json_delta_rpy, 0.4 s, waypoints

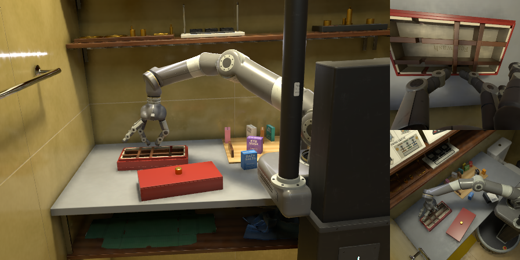R 626 512 85, 0 10 -100, 10 99 10, 18, tips 0 -22 176, 30 119 161, 0 20 178, -30 117 163. Camera -865 492 606, 95 -11 -31, -13 -99 -4

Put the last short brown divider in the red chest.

{"arm": {"position": {"x": -14.5, "y": -145.8, "z": 19.3}, "rotation": {"roll": -0.9, "pitch": -5.0, "yaw": 0.0}, "grip": 0.13, "thumb": {"thumb_x": 0.0, "thumb_y": -0.9, "thumb_z": 0.2}, "index": {"index_x": 0.0, "index_y": 5.0, "index_z": -4.0}, "middle": {"middle_x": 0.0, "middle_y": 0.3, "middle_z": 0.0}, "ring": {"ring_x": 0.0, "ring_y": 6.4, "ring_z": -5.6}}}
